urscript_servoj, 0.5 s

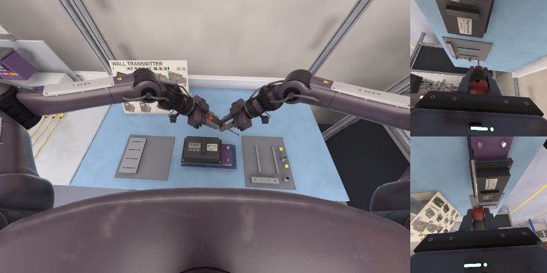R joints 88 57 -101 113 -44 18 59, 446 -71 219, 0 67 -75, -100 0 1, 27. L joints 87 43 -99 110 -36 13 70, 447 -42 242, 0 -74 -67, 100 0 0, 33. Torso joints 868. Base. Head 0 60. Camera 123 -1 695, 49 0 -87, 0 -100 0
servoj([1.5395, 1.0033, -1.7545, 1.9651, -0.7745, 0.3158, 1.0303]) # right
rq_move(194) # right
servoj([1.5155, 0.7536, -1.7258, 1.9245, -0.6276, 0.2242, 1.2132]) # left
rq_move(178) # left
set_torso([0.868])
set_base([0.000, 0.000, 0.0000])
set_head([0.0014, 1.0511])

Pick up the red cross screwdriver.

servoj([1.5379, 1.0034, -1.7550, 1.9636, -0.7731, 0.3173, 1.0279]) # right
rq_move(145) # right
servoj([1.5164, 0.7552, -1.7253, 1.9270, -0.6297, 0.2242, 1.2140]) # left
rq_move(255) # left
set_base([0.000, 0.000, 0.0001])
